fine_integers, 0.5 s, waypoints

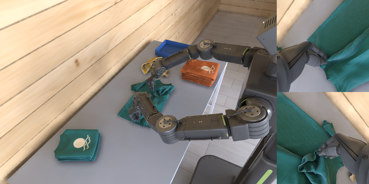R 649 -140 40, -28 2 -96, 96 -8 -28, 0, tips 12 35 106, 19 43 106, 3 45 105, -11 38 102, -23 40 92. L 614 123 26, -31 0 -95, -95 1 31, 0, tips 12 -36 105, 19 -45 106, 3 -43 106, -10 -38 102, -23 -40 92. Base. Camera 180 785 981, 39 -62 -68, -87 -50 -5
64895,-13967,4004,-21444,-19791,2861,0,1180,3522,10551,1890,4323,10589,342,4467,10514,-1059,3810,10204,-2285,4027,9220,61388,12313,2636,20367,-20583,-3283,0,1170,-3550,10472,1920,-4473,10588,268,-4292,10580,-1037,-3827,10218,-2322,-4021,9187,0,0,0

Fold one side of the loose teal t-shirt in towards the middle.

65223,-13970,3842,-21496,-19843,2754,0,1774,7377,8526,1484,2147,9561,439,3515,10059,-1050,3855,10189,-2277,4023,9219,61792,12294,2579,20466,-20675,-3239,1,1697,-6842,8571,1568,-2629,9694,413,-3271,10062,-1037,-3821,10218,-2307,-4075,9183,-8,-21,6
